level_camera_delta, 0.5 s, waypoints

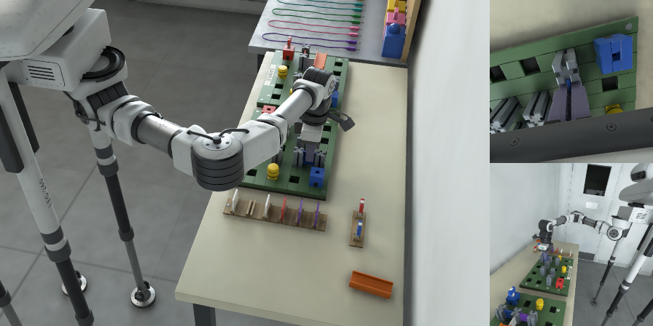R 168 928 1015, 1 100 0, -23 0 -97, 3. Base. Camera 1807, 0 69 73, 100 0 0

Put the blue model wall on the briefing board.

R500507500500500500512 B500500500
